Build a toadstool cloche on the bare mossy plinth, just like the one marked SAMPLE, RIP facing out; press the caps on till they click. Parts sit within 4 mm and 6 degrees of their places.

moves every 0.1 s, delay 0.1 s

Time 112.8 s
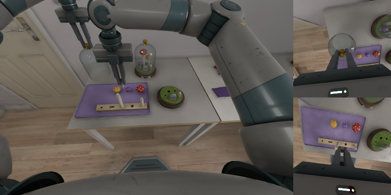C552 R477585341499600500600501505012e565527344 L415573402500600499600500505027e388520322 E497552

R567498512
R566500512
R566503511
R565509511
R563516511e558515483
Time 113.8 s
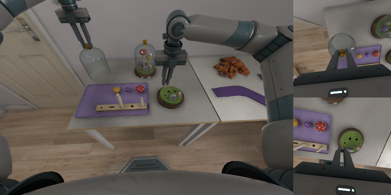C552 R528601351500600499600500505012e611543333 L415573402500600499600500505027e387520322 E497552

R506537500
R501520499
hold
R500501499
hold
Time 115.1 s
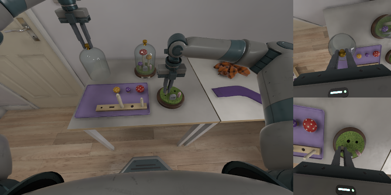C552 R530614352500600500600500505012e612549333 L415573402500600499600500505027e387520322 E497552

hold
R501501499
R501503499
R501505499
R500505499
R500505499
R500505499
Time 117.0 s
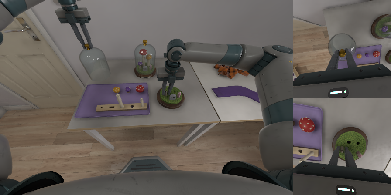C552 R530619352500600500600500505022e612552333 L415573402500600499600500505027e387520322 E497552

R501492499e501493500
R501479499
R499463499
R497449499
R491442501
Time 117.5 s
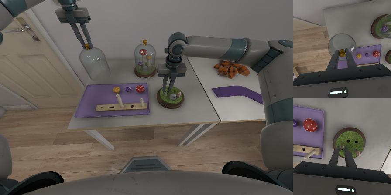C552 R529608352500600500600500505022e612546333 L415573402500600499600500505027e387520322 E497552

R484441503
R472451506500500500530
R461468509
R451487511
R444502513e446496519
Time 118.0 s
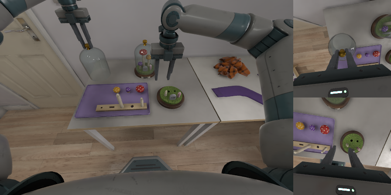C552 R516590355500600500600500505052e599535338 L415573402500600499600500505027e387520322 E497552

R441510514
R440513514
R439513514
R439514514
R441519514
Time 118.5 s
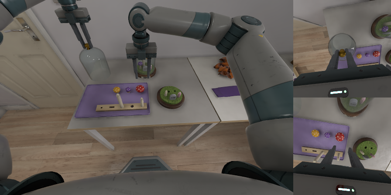C552 R490595362501600499600499505052e572536345 L415573402500600499600500505027e387520322 E497552

R445526513
R455537511
R468547507e467528501
R482548504e481529501
R493542502e491523501
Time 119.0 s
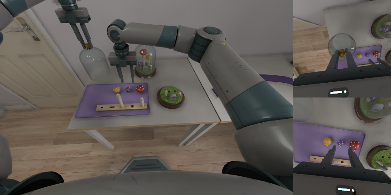C552 R471612366501600499600499505052e553546346 L416573402500600499600500505027e388520322 E497552

R498529500e496518500
hold
R501504499
hold
hold
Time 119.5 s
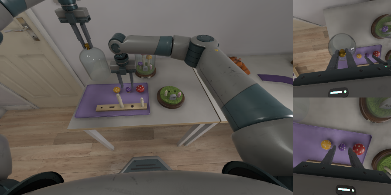C552 R470619367500600500600500505052e553549346 L415573402500600499600500505027e388520322 E497552

hold
hold
hold
R502499499
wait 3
R501509500
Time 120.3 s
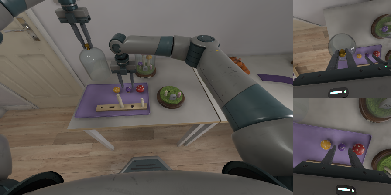C552 R470619367500600500600500505052e553550346 L415573402500600499600500505027e387520322 E497552

R501519500
R501525500
R500522500
R501514499
hold
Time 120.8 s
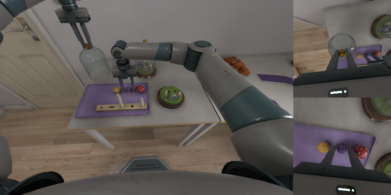C552 R470628367500600500600500505052e553555346 L415573402500600499600500505027e387520322 E497552

hold
R501499499500501500460
R501499499500501500460
R500499499500500500460
R501499499500500500490
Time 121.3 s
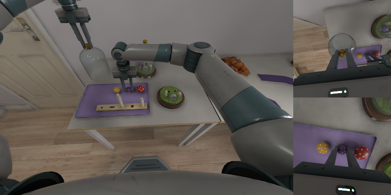C552 R470629367500600500600500505035e553555346 L415573402500600499600500505027e387520322 E497552

R501497499500500500490
R501487499500500500490
R501474499
R504458498
R508446497e505470501
R517441495e516465500
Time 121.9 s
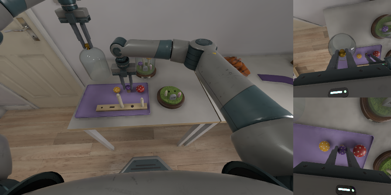C552 R471621367500600500600500505035e553551346 L415573402500600499600500505027e388520322 E497552

R526442492e525465499
R540454489
R550463486
R559474484
R562480483
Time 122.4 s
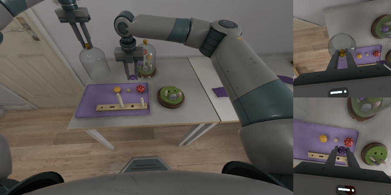C552 R483599364500600501600500505035e566537345 L416573402500600499600500505027e388520322 E497552

R563482483
R563483483e558493486
R563485483e560493482
R563489483
R556503484
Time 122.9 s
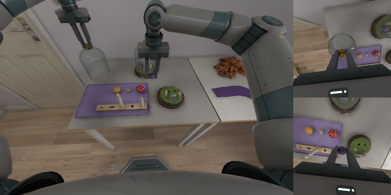C552 R513590356500600501600500505035e598534338 L415573402500600499600500505027e387521322 E497552

R547519487
R533538491
R521549494
R511547496
R505537497
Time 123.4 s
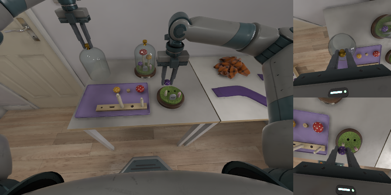C552 R529603352500600500600500505035e612544333 L415573402500600499600500505027e387520322 E497552

R501521498
R500509499
hold
hold
hold
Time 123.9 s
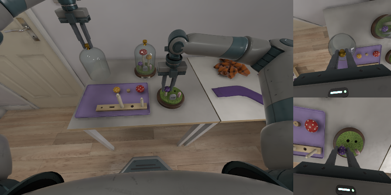C552 R530611352500600500600500505035e612547333 L415573402500600499600500505027e387520322 E497552

R500500499
R500502499
R500504499
R500505499
R500506499
R500506499
R500505499
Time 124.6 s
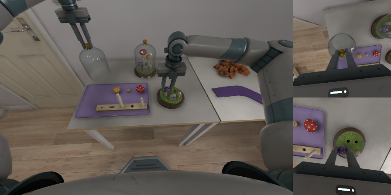C552 R530613352500600500600500505035e612549333 L415573402500600499600500505027e387520322 E497552

R500505499
R500505499
R501505499
R501507499
R501509499
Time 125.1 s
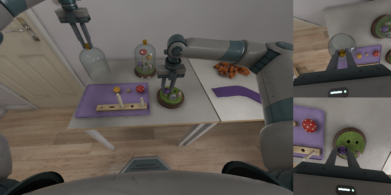C552 R530615352500600500600500505035e612550333 L415573402500600500600500505027e387520322 E497552

hold
R501505499
R501503499
R501500499
R501499499
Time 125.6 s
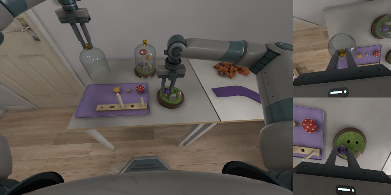C552 R530615352500600500600500505035e612550333 L415573402500600500600500505027e387521323 E497552

hold
hold
R500499499501500500510
R500499499500500500509
R500497499
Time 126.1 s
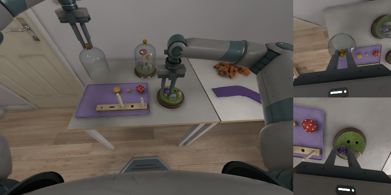C552 R530615352500600500600500505044e612550333 L415573402500600499600500505027e387520322 E497552

R500485498500500500500
R500471498e500481500
R498454498
R495443496
R487438493
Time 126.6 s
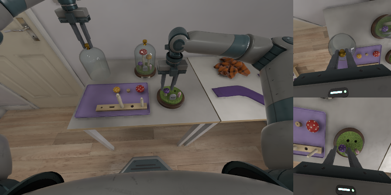C552 R529604352500600500600500505044e612541333 L415573402500600499600500505027e387520322 E497552

R478441489500500500488
R466454483
R455468478
R447482474
R444494473
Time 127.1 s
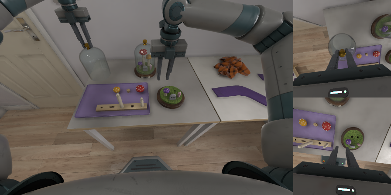C552 R516583346500600500600500505032e597528338 L415573402500600499600500505027e387520322 E497552

R448511474e450499515
R455528478e457509513
R468543484
R480551489
R491548494
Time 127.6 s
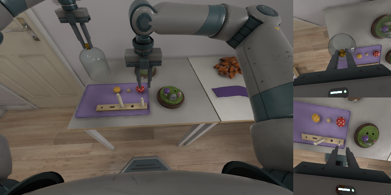C552 R496593337501600500600499505032e579533344 L415573402500600499600500505027e388520322 E497552

R498538496
R500522498
hold
hold
hold
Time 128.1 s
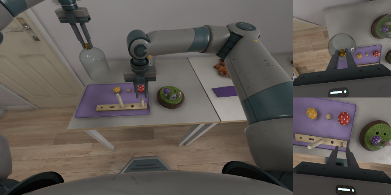C552 R494606335500600500600500505032e578540344 L415573402500600499600500505027e387520322 E497552

hold
R501507499
R501515499
R501523499
R501525499
R501522499
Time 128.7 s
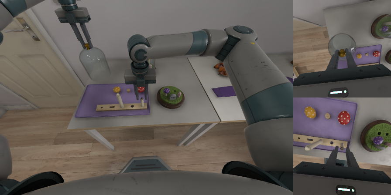C552 R494611336500600500600500505032e578544345 L415573402500600499600500505027e387520322 E497552

R501517499
R501510499
hold
hold
R501499499500500500468
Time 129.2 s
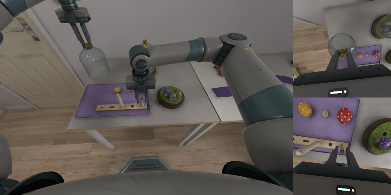C552 R494617336500600500600500505032e578547345 L415573402500600499600500505027e387520322 E497552

hold
hold
hold
R501497499
R501487499
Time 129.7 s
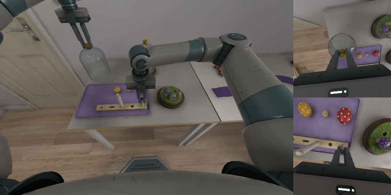C552 R494617336500600500600500505015e578547345 L415573402500600499600500505027e387520322 E497552

R501474499
R506458502
R513448505
R525446511
R538453516
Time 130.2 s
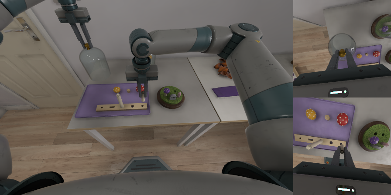C552 R498600338500600500600500505015e583537343 L415573402500600499600500505027e388520322 E497552

R549465522500500500500
R556476525e552490482
R560482527
R561484527
R560485527
